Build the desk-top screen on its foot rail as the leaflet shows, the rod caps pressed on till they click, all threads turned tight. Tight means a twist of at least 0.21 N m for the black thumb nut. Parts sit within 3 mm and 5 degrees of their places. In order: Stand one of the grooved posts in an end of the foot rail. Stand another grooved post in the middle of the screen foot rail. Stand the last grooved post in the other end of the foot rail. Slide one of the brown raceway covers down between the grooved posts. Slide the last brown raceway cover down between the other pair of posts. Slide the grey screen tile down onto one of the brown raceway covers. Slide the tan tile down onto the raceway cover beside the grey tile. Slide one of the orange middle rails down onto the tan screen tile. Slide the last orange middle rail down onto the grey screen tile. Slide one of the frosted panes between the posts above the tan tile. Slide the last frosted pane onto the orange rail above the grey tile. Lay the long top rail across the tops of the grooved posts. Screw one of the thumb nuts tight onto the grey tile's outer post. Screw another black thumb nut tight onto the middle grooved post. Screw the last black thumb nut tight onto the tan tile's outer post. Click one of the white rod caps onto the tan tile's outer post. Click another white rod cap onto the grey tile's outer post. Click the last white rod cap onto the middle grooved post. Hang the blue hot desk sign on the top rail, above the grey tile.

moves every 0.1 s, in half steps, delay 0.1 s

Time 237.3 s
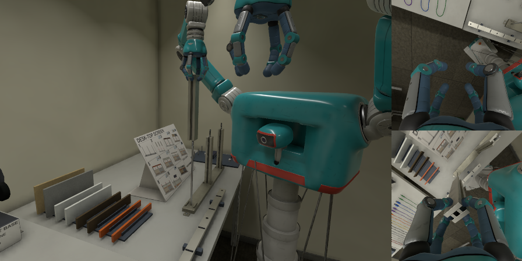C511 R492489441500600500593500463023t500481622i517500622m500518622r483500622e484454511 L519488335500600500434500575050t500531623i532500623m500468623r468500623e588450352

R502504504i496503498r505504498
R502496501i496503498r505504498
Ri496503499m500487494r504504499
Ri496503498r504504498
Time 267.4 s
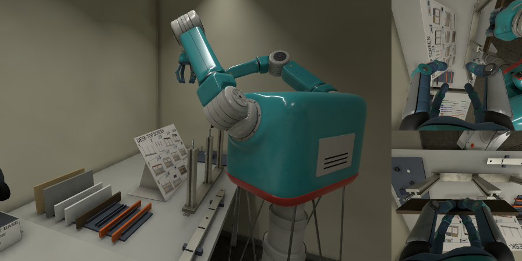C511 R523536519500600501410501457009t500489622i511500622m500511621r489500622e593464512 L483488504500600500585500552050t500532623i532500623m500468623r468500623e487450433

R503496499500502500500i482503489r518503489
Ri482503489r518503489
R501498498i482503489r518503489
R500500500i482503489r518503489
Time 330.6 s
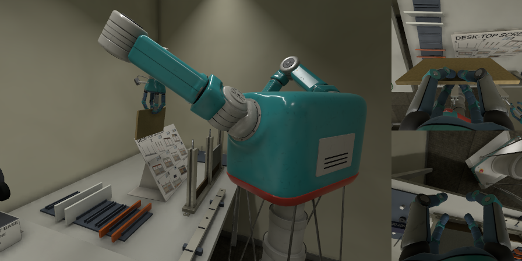C511 R573580523500600500424500435049t500469623i532500623m500531623r469500623e616468526 L454520460489599504459492591010t500512621i512500620m500489621r489500621e449468386

L600488515497500494500i480498487r521498485e520470537
L600488515500498493500i480498487r521498485e523470539
L600488515500498493500i480498487r521498485
L599488514497500494500i480498487r521498485
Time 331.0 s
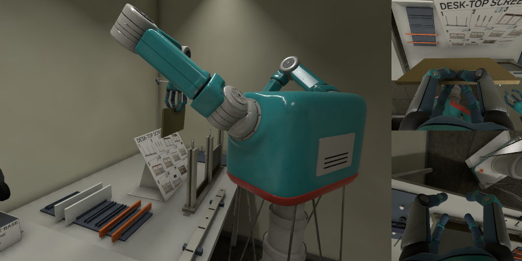C511 R573580523500600500424500435049t500469623i532500623m500531623r469500623e616468526 L477518464493600502458495590010t500512621i512500620m500489621r489500621e454461394

L598490516497500494500i480498487r521498485
L593492515499500495500i480498487r521498485
L575504511499500495500t500488494i480498487r521498485e531480537
L551520504i480498487r521498485
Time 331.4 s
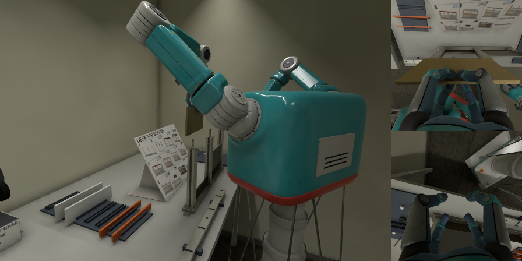C511 R573580524500600500424500435049t500469623i532500623m500531623r469500623e616468526 L497517468497600500458499591010t500512621i512500620m500489621r489500621e461455405

L527526502i480498487r521498485
L512526500t500488493i480498487r521498485
L503520499501500498500i480498487r521498485
L501514498i480498487r521498485
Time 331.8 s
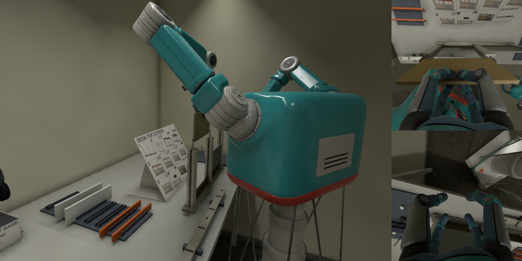C511 R573580524500600500424500435049t500469623i532500623m500531623r469500623e616468526 L503523468498600500458500591010t500512621i512500620m500489621r489500621e464454410

L501506498i480498487r521498485
L501500498i480498487r521498485
Li480498487r521498485
Li480498487m500522485r522498485
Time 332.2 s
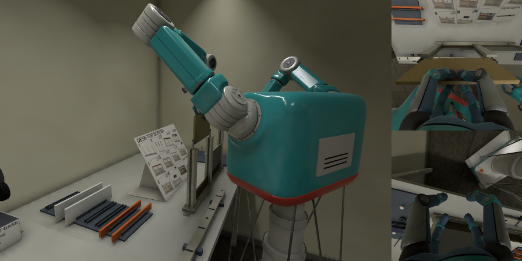C511 R573580523500600500424500435049t500469623i532500623m500531623r469500623e616468526 L503525468499600500457500590010t500512621i512500620m500489621r489500621e463455411

Li480498487r522498484
Li480498487r522498484
Li480498487r522498484
Li480497487r522498484
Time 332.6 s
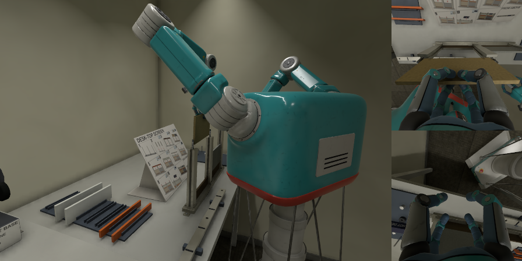C511 R573580523500600500424500435049t500469623i532500623m500531623r469500623e616468526 L503525468499600500457500591009t500512621i512500620m500489621r489500621e463455411

Li480497487r522498484
Li480497487r522497484
Li480497487r522497484
L501498498i480497487r522497484
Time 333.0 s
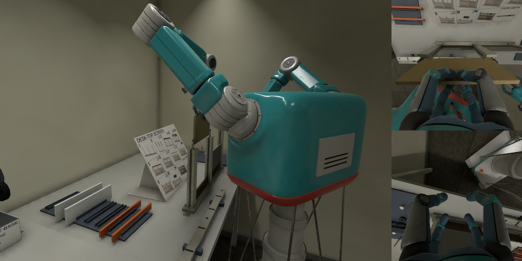C511 R573580523500600500424500435049t500469623i532500623m500531623r469500623e616468526 L503525468499600500457500591009t500512621i512500620m500489621r489500621e463455411

L501502498i480497487r522497484
L504506498500502500500i480497487r522497484
L504504498i480497487r522497484
L504502498503502499500i480497487r522497484
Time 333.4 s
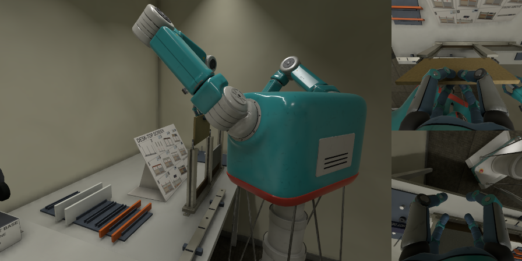C511 R573580523500600500424500435049t500469623i532500623m500531623r469500623e616468526 L503526468499600500458500591009t500512621i512500620m500489621r489500621e463455411

Li480497487r522497484
L501498498500500500500i480497487r522497484
Li480497487r522497484
Li480497487r522497484
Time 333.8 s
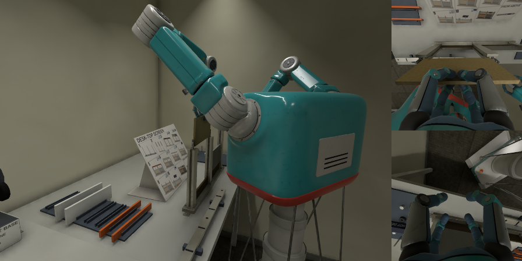C511 R573580523500600500424500435049t500469623i532500623m500531623r469500623e616468526 L503527468499600501459499591009t500512621i512500620m500489621r489500621e463455411

Li480497487r522497484
Li480497487r522497484
Li480497487r522497484
Li480497487m500522484r522497484
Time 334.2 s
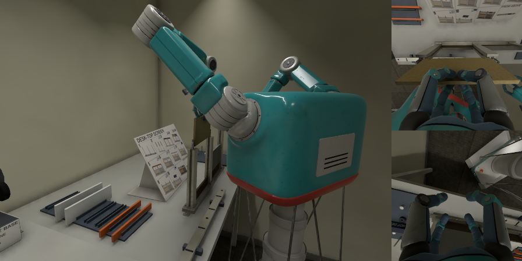C511 R573580523500600500424500435049t500469623i532500623m500531623r469500623e616468526 L503527468499600500459499591009t500512621i512500620m500489621r489500621e463455411

Li480497487r522497484
Li480497487r522497484
Li480497487r522497484
Li480497487r522497484
